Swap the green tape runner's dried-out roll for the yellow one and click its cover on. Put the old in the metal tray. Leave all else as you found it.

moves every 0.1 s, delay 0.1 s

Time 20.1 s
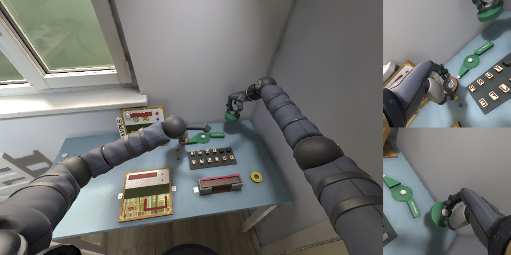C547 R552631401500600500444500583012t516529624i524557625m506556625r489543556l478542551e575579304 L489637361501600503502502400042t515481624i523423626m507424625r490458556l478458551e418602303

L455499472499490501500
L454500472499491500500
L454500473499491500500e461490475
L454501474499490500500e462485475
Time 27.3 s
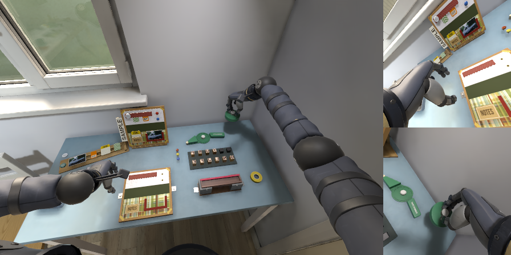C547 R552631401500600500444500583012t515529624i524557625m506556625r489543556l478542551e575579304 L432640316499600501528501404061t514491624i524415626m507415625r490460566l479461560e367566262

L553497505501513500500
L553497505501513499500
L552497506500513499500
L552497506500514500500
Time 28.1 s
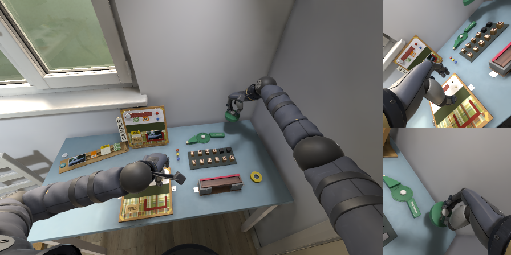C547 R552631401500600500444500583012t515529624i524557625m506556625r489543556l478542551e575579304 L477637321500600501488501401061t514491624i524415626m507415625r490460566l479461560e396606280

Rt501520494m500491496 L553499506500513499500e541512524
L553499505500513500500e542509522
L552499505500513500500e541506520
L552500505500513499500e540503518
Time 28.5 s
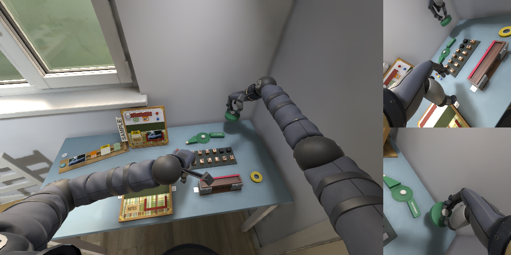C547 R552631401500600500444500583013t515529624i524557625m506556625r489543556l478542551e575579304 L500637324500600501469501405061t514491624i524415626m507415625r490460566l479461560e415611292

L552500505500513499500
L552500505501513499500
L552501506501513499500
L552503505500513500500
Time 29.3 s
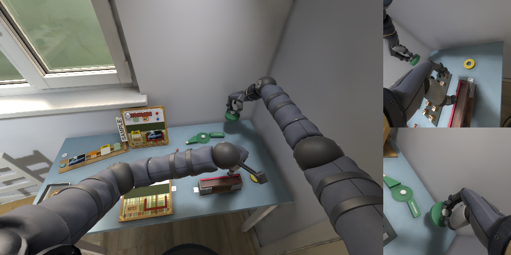C547 R552630401500600500444500583013t515529624i524557625m506556625r489543556l478542551e575579304 L546638329500600501434501424061t514491624i524415626m507415625r490459566l479461560e451609304

L547512505500512499500e535485505
L541516504500511499500e529477511
L530521504500509499500e520477512
L518524503500507499500e513482510
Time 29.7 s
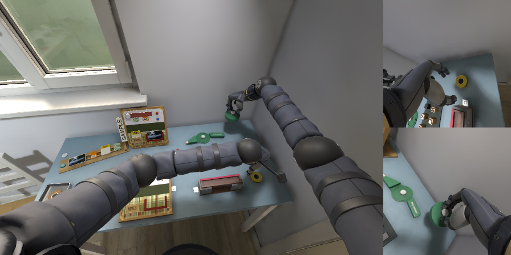C547 R552631401500600500444500583013t515529624i524557625m506556625r489543556l478542551e575579304 L566644331500600500422501438061t514491624i524415626m507415625r490459566l479461560e466601307

L508522502500506499500e506487507
L502517501500505499500e501491505
L499510500e499496503
hold
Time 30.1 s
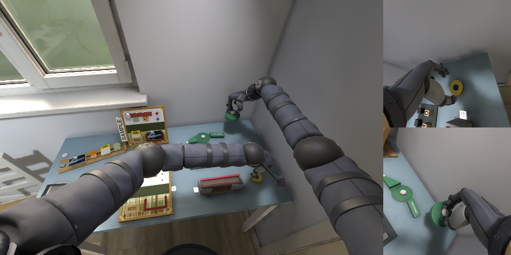C547 R552631401500600500444500583013t515529624i524557625m506556625r489543556l478542551e575579304 L572652332501600501416501446061t514491624i524415626m507415625r490459566l479461560e471595310

hold
L500500500
hold
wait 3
L500506500
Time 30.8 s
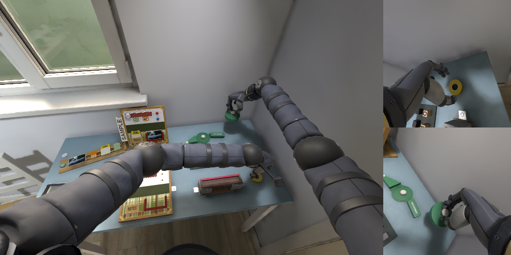C547 R552630401500600500444500583013t515529624i524557625m506556625r489543556l478542551e575579304 L571653332501600500416501446061t514491624i524415626m507415625r490459566l479461560e470595311

L500512500
L500514500
L500513499
L500512499
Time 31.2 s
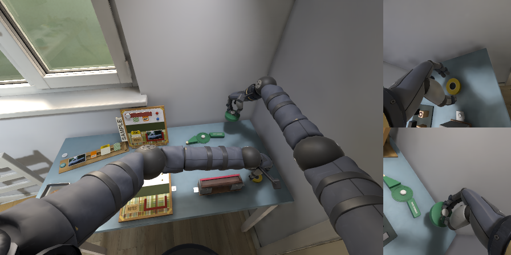C547 R552630401500600500444500583013t515529624i524557625m506556625r489543556l478542551e575579304 L571658332501600500416501446061t514491624i524415626m507415625r490459566l479461560e471596309

L500510499
L500505500
hold
hold
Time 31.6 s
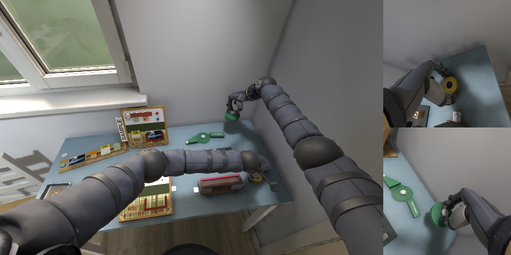C547 R552630401500600500444500583013t515529624i524557625m506556625r489543556l478542551e575579304 L571662332501600500416501446061t514491624i524415626m507415625r490459566l479461560e472598308

Lt501490500i500508500m500508500
Lt501488500i500512500m500512500
Li500511500m500511500
Li500502499m500502499l500500499
Lt501487498i499503499m500503498r500500497l501500498
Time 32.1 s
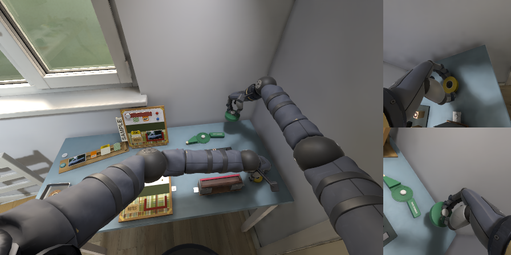C547 R552630401500600500444500583013t515529624i524557625m506556625r489543556l478542551e575579304 L572662332501600500416501446044t515483624i524425626m507424626r490459566l479461560e472598308

Lt501479495i499507498m499507497l501500497
Lt501479496i499509499m499509498r500500497
Lt501480495i499512498m500511497r500500497l501500497
Lm500512497
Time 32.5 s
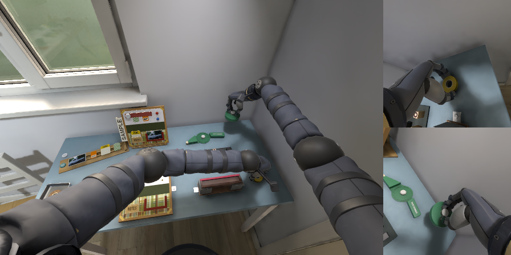C547 R552630401500600500444500583013t515529624i524557625m506556625r489543556l478542551e575579304 L571662332501600500416501446041t515480624i524423625m506423625r490460563l479461557e472598308

Lr500500497l500500498
L500500500r500500497l500500498
L500496500
L500489500t502479496m500510498r500499497l500499498
L498480502500498500500
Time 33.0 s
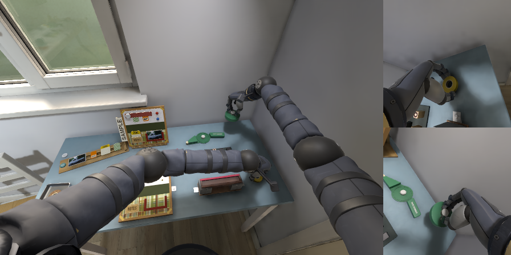C547 R552630401500600500444500583013t515529624i524557625m506556625r489543556l478542551e575579304 L571661332501600500416501446041t515480624i524424625m506424625r491460559l479461554e472598308

L495472505500494500500
L489466511500492500500t502479495r499499499l500499499e489487512
L483463517500490500500e485482516
L477464523500489500500e481479518
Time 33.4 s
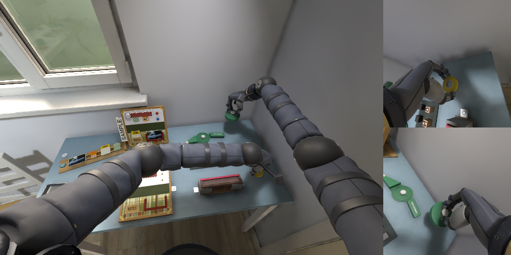C547 R552631401500600500444500583013t515529624i524557625m506556625r489543556l478542551e575579304 L569650334501600501420502440041t515480624i524424625m506424625r490459557l479460552e468594312

L472470527500489500500r500499499l500499499e478482515
L469477531500490501500
L467484533500490501500
L465490535500489500500
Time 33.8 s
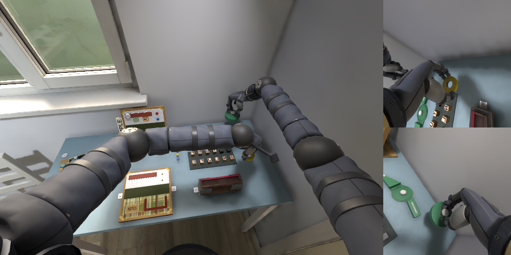C547 R552631401500600500444500583013t515529624i524557625m506556625r489543556l478542551e575579304 L558637346501600501431502428041t515480624i524424625m506424625r490458556l478459551e459587318

L465496536500489500500
L465501535500489500500
L465506535500489500500e480497502
L465511535500489500500
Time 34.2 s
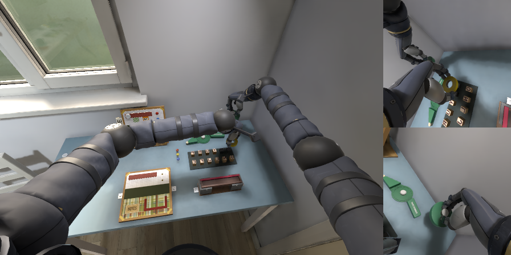C547 R552631401500600500444500583013t515529624i524557625m506556625r489543556l478542551e575579304 L542635361501600501443502418041t515480624i524424625m506424625r490458556l478458551e449586319

L466515534500489500500
L468521532500489500500
L470525531500489501500
L472527527500490501500
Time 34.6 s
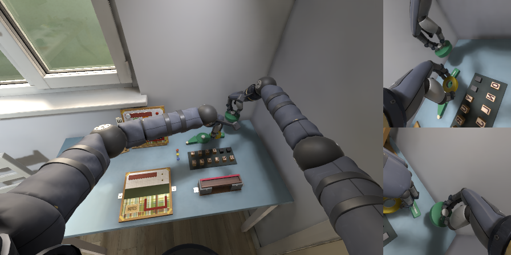C547 R552631401500600500444500583013t515529624i524557625m506556625r489543556l478542551e575579304 L528641376501600501458501409041t515480624i524424625m506424625r490458556l478458551e443587319

Rt502520494 L477527522501491500500
L483524517501492500500
L489518510501494500500
L494510506
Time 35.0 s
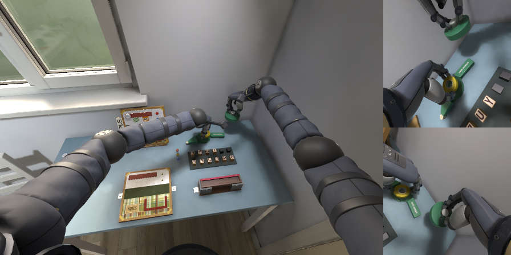C547 R552631401500600500444500583012t515529624i524557625m506556625r489543556l478542551e575579304 L517653386500600501471501404041t515480624i524424625m506424625r490458556l478458551e443591317

L498504502500499500500
hold
hold
hold
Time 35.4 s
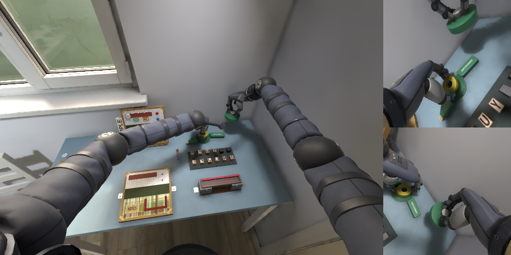C547 R552631401500600500444500583012t515529624i524557625m506556625r489543556l478542551e575579304 L516655387500600501474501404041t515480624i524424625m506424625r490458556l478458551e444592317

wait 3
L500504499
L500507498e501500501
L500509498
L500507500
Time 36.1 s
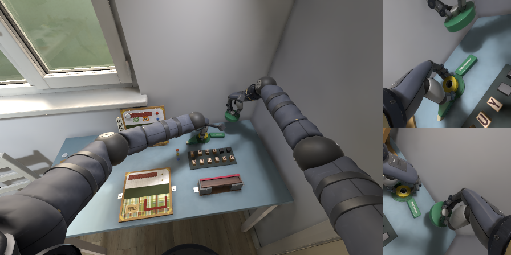C547 R551631401500600500444500583012t515529624i524557625m506556625r489543556l478542551e575579304 L516657387500600501474501404041t515480624i524424625m506424625r490458556l478458551e444592317

L501508500
L500507500
hold
L500501500
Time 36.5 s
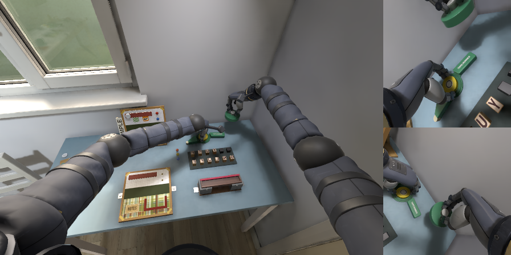C547 R552630401500600500444500583012t515529624i524557625m506556625r489543556l478542551e575579304 L516660387500600501474501404041t515480624i524424625m506424625r490458556l478458551e445593316

L500501500
hold
Lt501484497i499508499m500508498
Lt500495500i499503500m500503500
Lt500501500i500499500m500499500
Lt500502500i500498500m500498500
Lt500503500i500497500m500497500
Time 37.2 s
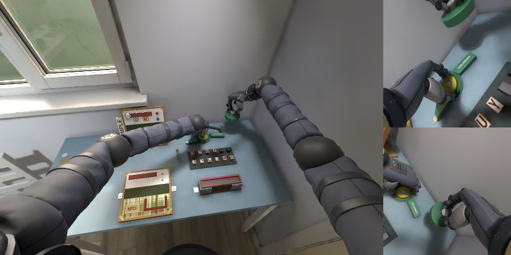C547 R552630401500600500444500583012t515529624i524557625m506556625r489543556l478542551e575579304 L516660387500600501474501404044t515482625i524423625m506423626r490458556l478458551e446593316

Lt500504500i500496500m500496500
Lt500505500m500495500r500500503l500502504
Li500499500m500495500r500501504l500501503
Lm500496500r500502507l501502506
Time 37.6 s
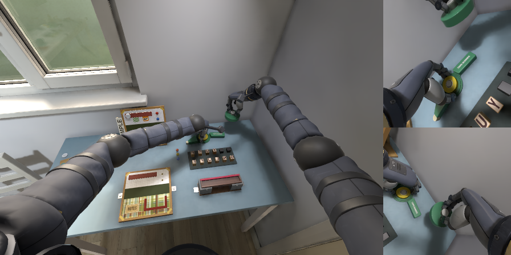C547 R552630401500600500444500583012t515529624i524557625m506556625r489543556l478542551e575579304 L516660387500600501474501404053t515486624i524419625m506419625r490458558l478460553e446593316

Lr500501504
Lm501498500r500500504l500500503
Lr500500502l500500502
Lr500500502l500500502
Lm500502500r500500502
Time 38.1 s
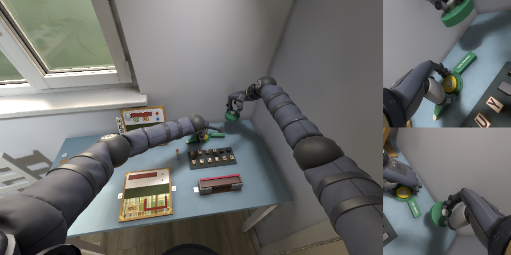C547 R552630401500600500444500583012t515529624i524557625m506556625r489543556l478542551e575579304 L516661387500600501474501404055t515488624i524419625m507416625r490459564l478461558e446593316

Lm499503500r500500502
L500498500r500501501
L500492500m500503500
R499500499 L499485499500501500500m500502500
R494503497500501500500 L492480497500503500500
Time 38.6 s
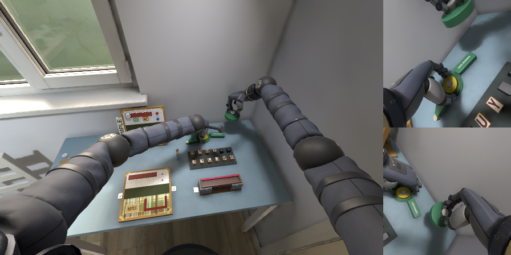C547 R552631401500600500444500583012t515529624i524557625m506556625r489543556l478542551e575579304 L516659387501600501473501404054t515488624i524419625m506418625r490460566l478461559e445592316

R488507495500503500500 L484477494500506500500
R479511493500506500500 L474474490499509500500
R471514490500508500500 L467471487499511500500
R464518487500509500500 L463470485499512500500m500499500e449480496
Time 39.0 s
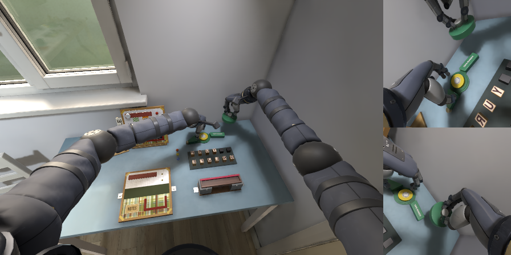C547 R547633399500600500448500585012t515529624i524557625m506556625r489543556l478542551e575584302 L509650384500600501465501406053t515488624i524419625m506419625r490460566l478461559e433589317

R461520486500510500500 L462470484499513500500
R460522486500511500500 L465472486499512500500
R461522487500511500500 L470474488499510500500
R464520488500510500500e484512495 L479479491499508500500
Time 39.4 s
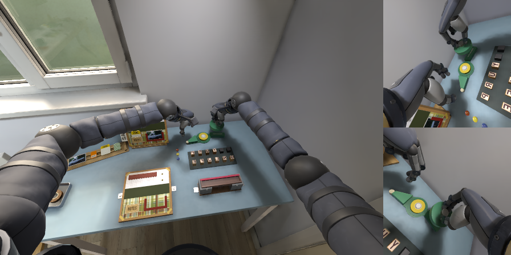C547 R531642393500600500461500592012t515529624i524557625m506556625r489543556l478542551e572593298 L494637378500600501449501414054t515488624i524419625m506419625r490460566l478461559e413581314

R471517490500509500500 L486486495499505500500
R480514492500506500500 L494494498
R487510495500504500500 L499498499500501500500
R494505497
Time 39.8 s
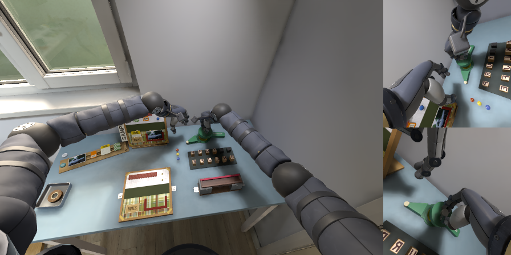C547 R518649389500600500473500596012t515529624i524557625m506556625r489543556l478542551e565597296 L487630375501600500443500418054t515488624i524419625m506419625r490460566l478461559e405577311

R498501499 L500500500
hold
hold
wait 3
R501504500
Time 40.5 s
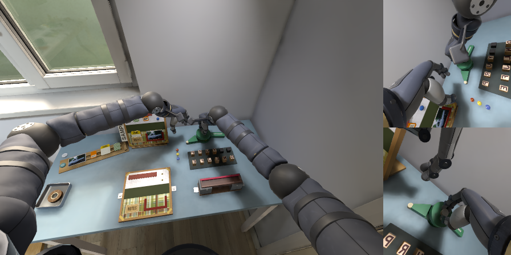C547 R516651388500600500475500597012t515529624i524557625m506556625r489543556l478542551e564598296 L487630375500600500442500419054t515488624i524419625m506419625r490460566l478461559e405577311

R502508501
R501511500
R500511500
R500511500
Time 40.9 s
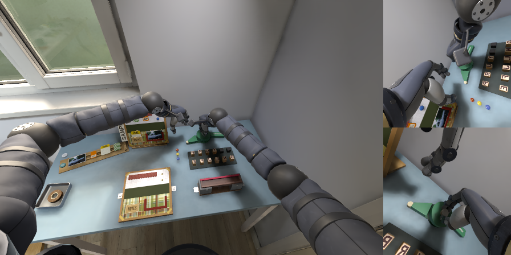C547 R516655388500600499475500597012t515529624i524557625m506556625r489543556l478542551e563599296 L487630375500600500442500419054t515488624i524419625m506419625r490460566l478461559e405577311

R500510500
R500510499
R501514499t503520494e499499500
R501518499e500498501
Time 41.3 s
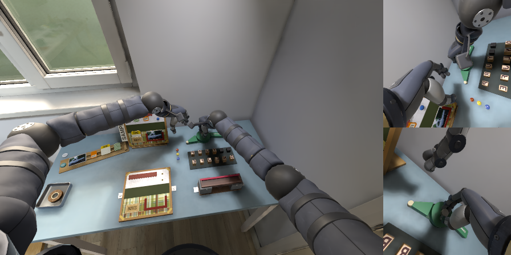C547 R516657389500600500474500597012t515529624i524557625m506556625r489543556l478542551e561599296 L487630376500600500442501419054t515488624i524419625m506419625r490460566l478461559e405577312

R501521499t502521493m499491495e498501499
R502521499e498504498
Re498505497
hold
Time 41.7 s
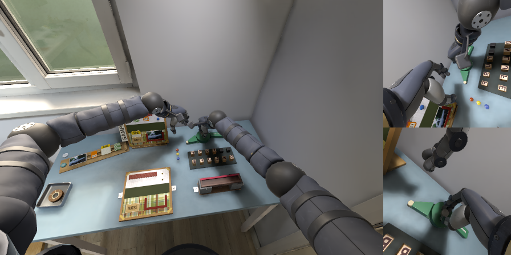C547 R516657390500600500474500597013t515528624i523556625m505555625r489543556l478542551e561597298 L487630376500600501442501419054t515488624i524419625m506419625r490460566l478461559e405577313

hold
R502516498
R502512498
R502507499
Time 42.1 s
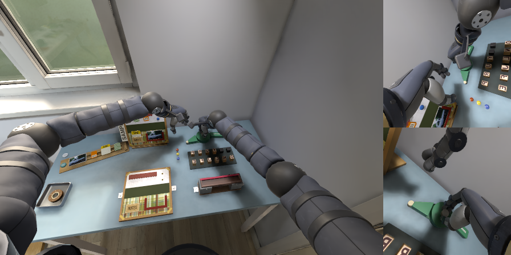C547 R516657389500600500474500597013t515528624i523556625m505555625r489543556l478542551e562597298 L487630376500600500442501419054t515488624i524419625m506419625r490460566l478461559e405577312

R501502498
R501498499
R501494499
hold
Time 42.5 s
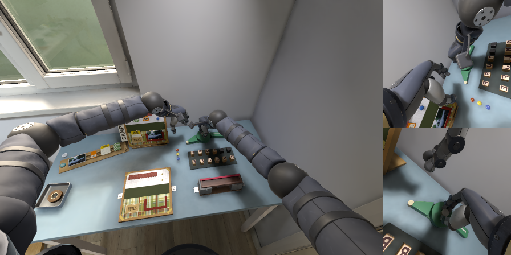C547 R516656388500600499475501597012t515529624i524557625m505555625r489543556l478542551e563597296 L487630375500600500442500419054t515488624i524419625m506419625r490460566l478461559e405577311

Rt501520494
hold
hold
hold
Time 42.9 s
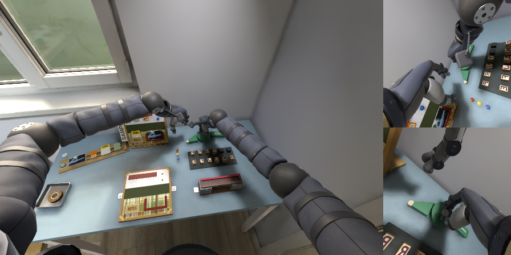C547 R516655388500600500475500597012t515529624i524557625m505555625r489543556l478542551e564598296 L487630375500600500442500419054t515488624i524419625m506419625r490460566l478461559e405577311

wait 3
R500501500
R500502500
R500503500
R500502500t501515496i498493498m500493497
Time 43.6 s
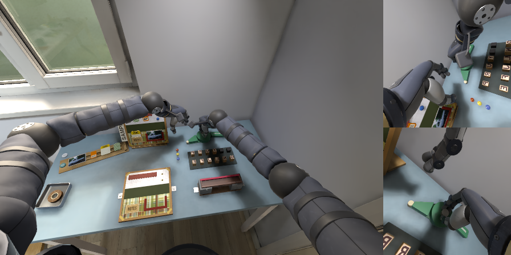C547 R516656388500600500475500597012t515529624i524557625m505556625r489543556l478542551e563598296 L487630375500600500442500419054t515488624i524419625m506419625r490460566l478461559e405577311

Rt500505499i499497499m500498499
R500500499t500499500i500501500m500501500
Rt500498500i500502500m500502500
Rt500497500i500503500m500503500
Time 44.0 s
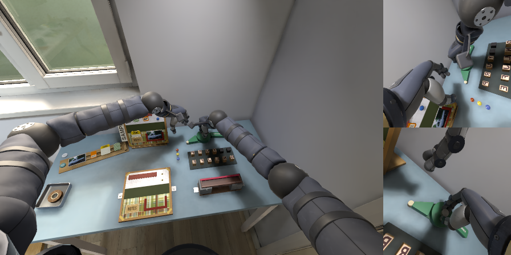C547 R516657388500600500475500597014t515527624i523558625m505556625r489543556l478542551e563598296 L487630375500600500442500419054t515488624i524419625m506419625r490460566l478461559e405577311

Rt500497500i500503500m500503500
Ri500503500
Rt500501500m500502500
Rt500502500
